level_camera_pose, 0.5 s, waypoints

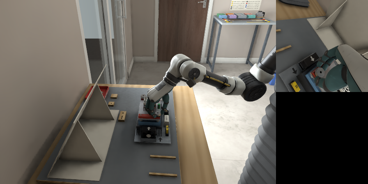R 71 514 674, 0 100 1, -94 0 -35, 22, tips 14 28 124, 24 65 125, 6 64 124, -10 41 57, -22 41 52. Base. Camera 1466, -1 52 85, 100 2 0
R518628418500600501406500465022t500500500i500500500m500500500r500500500l500500500 B500500500

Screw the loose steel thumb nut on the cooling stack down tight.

R518628418500600500472500404021i501500500m500499500r500501501l501499501
